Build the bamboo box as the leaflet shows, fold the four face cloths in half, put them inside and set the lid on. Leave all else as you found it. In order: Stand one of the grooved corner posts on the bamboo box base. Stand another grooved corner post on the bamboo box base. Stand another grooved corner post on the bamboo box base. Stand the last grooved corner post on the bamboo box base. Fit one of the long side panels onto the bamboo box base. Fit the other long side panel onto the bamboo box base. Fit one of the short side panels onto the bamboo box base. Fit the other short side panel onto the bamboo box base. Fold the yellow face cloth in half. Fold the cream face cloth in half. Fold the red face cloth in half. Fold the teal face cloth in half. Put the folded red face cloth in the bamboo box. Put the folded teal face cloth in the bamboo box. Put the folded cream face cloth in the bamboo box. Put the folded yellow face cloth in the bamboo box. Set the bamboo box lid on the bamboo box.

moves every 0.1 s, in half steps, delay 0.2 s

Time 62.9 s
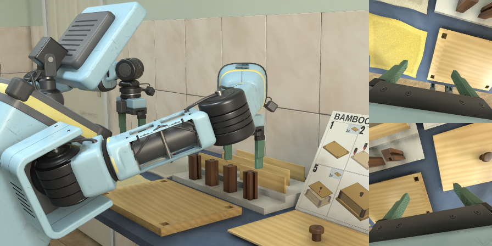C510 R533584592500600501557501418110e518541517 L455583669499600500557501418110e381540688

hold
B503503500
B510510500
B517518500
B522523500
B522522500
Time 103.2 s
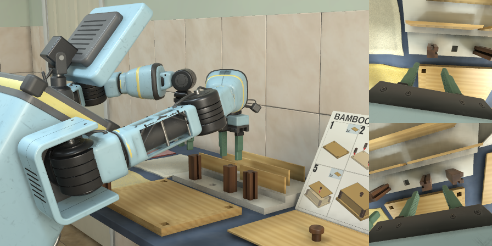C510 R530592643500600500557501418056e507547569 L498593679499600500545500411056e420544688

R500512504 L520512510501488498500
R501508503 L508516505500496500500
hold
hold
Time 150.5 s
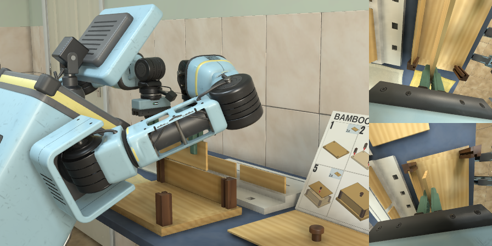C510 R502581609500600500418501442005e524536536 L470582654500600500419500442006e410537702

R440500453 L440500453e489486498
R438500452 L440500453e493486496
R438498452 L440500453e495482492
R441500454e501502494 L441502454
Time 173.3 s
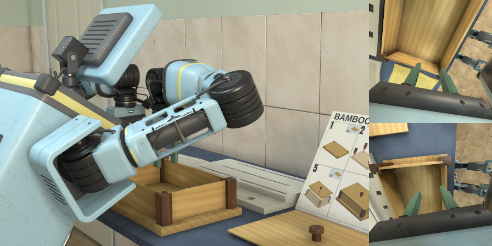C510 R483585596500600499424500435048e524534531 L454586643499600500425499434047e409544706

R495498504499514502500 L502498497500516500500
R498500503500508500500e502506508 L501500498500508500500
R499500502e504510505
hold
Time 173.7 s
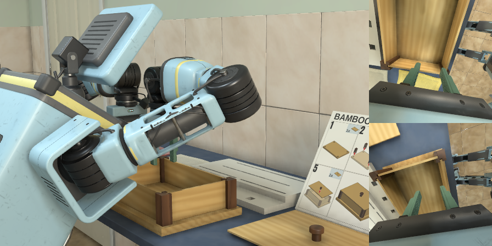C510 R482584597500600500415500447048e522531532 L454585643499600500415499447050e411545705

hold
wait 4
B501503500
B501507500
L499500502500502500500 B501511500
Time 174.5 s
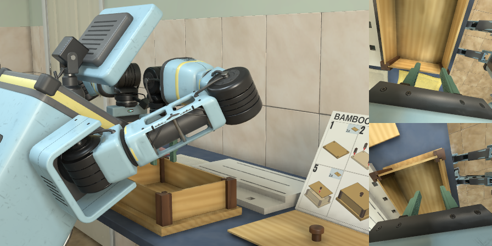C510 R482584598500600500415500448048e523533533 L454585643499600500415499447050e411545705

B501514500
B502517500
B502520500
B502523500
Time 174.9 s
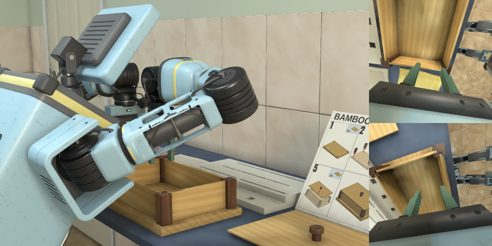C510 R480584601500600500415500448048e521533536 L452585646499600500414499448050e409545709

B502526500
B503529500
B503531500
B503533500
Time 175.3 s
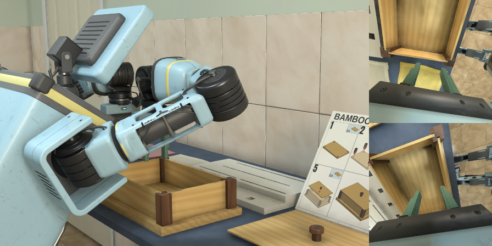C510 R475584610500600500415500448048e516533545 L447585655499600500414499448050e404545717

B503534500
B503536500
B504537500
B504538500
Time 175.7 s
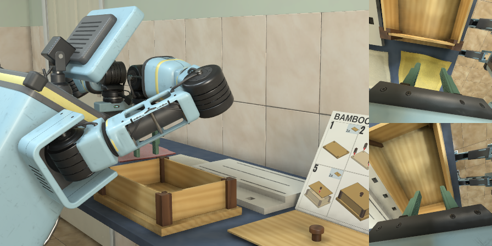C510 R468584623500600500415500448048e509533558 L440585668499600500414499448050e397545730

B504538500
B503538500
B503538500
B504538500
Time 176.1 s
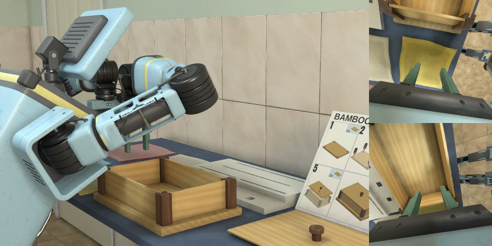C510 R460584637500600500415500448048e501533572 L432585682499600500414499448050e389545745

B504537500
B503536500
B503534500
B503532500
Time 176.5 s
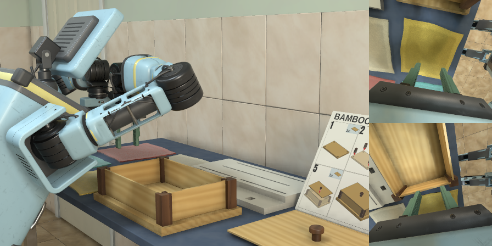C510 R451584652500600500415500448048e493533587 L424585697499600500414499448050e381545759

B503531500
B503529500
B502526500
B502522500
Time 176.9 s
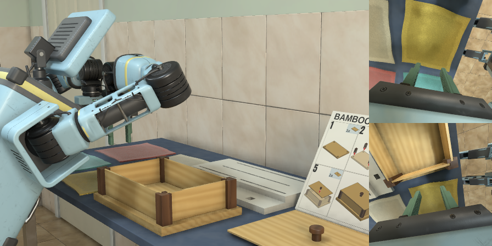C510 R444584665500600500415500448048e486533600 L417585709499600500414499448050e374545772

B502520500
B502517500
B501514500
B501510500
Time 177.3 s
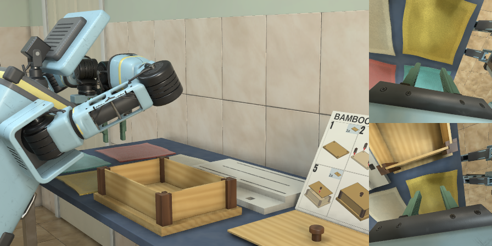C510 R439584674500600500415500448048e481533609 L412585718499600500414499448050e369545781

B501506500
B500503500
hold
hold
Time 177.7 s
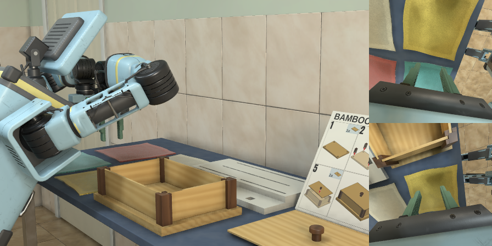C510 R437584678500600500415500448048e478533613 L409585723499600500414499448050e367545785

hold
hold
R500506500 L500506500
R500514500 L501514498
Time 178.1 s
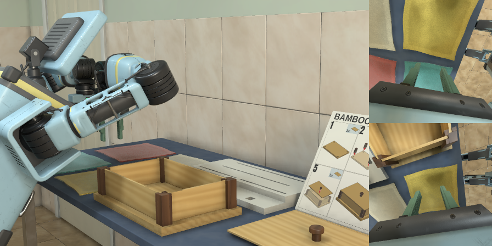C510 R437584678500600500415500448048e478533613 L409585723499600500414499448050e366545785

R501528498 L502528497
R502540497 L503540495
R502554497 L506554494
R502566497 L507564493
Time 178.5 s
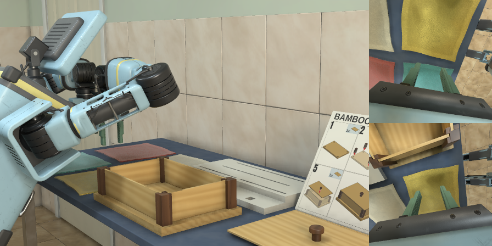C510 R437588678500600500415500448048e479534613 L410590722499600500414499448050e367546786

R500570496e511532505 L506570490
R500570496e510528504 L506572490
R502572497 L504572493
R502570497 L506568494500498500500e510532499
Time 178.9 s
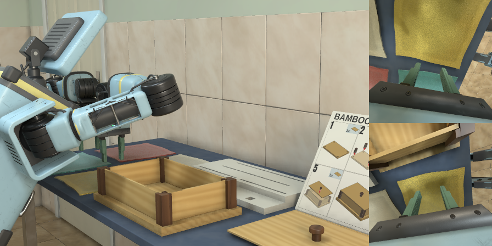C510 R437603677500600500415500448048e481541614 L411604720499600500414499448050e370554786

R501558498 L503558495
R501544498 L501546498
R500530500 L500530500
R500518500 L500518500
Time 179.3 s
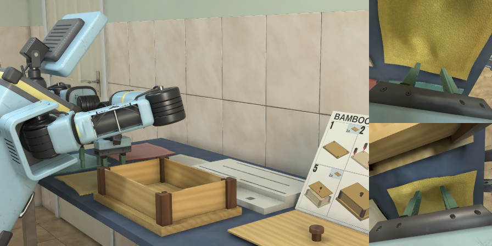C510 R438617676500600500415500448048e483549615 L412618719499600500415499448050e372561786

R500508500 L500508500
hold
hold
R500504500e500496500 L500502500
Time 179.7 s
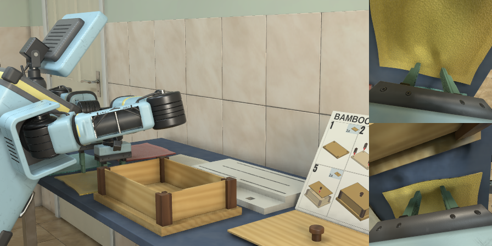C510 R438620676500600500415500448048e484552616 L412621719499600500415499448050e372564786

R500508500e500494500 L500506500
R500508500e500504504 L500510500
R500508500e503508499 L500510500
Re501500498
hold
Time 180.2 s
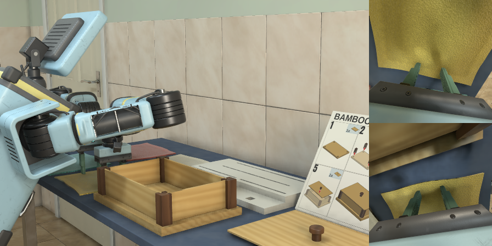C510 R438621676500600500415500448048e484552616 L412623719499600500415499448050e372565786

L498500499500500500497
hold
hold
hold
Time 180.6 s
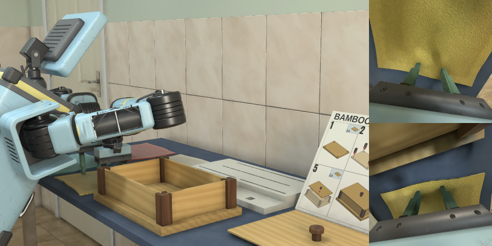C510 R438622676500600500415500448048e484552616 L412623719499600500415499448047e372565786

R500502500 L500502500
R500502500500500500493 L500502500500500500495
hold
hold
R500502500500500500504
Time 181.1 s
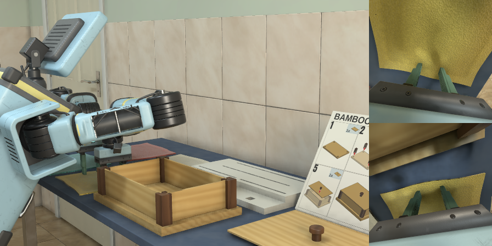C510 R438622676500600500415500448048e484552617 L412623719499600500415499448043e372565786

hold
hold
R500500500500500500492 L500502500500500500492
hold
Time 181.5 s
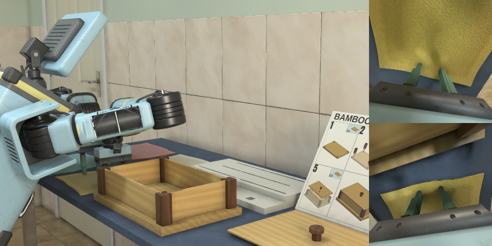C510 R438622676500600500415500448042e484552617 L412623719499600500415500448043e372565786

R500502500
hold
hold
R500500500500500500493 L500502500500500500492
hold
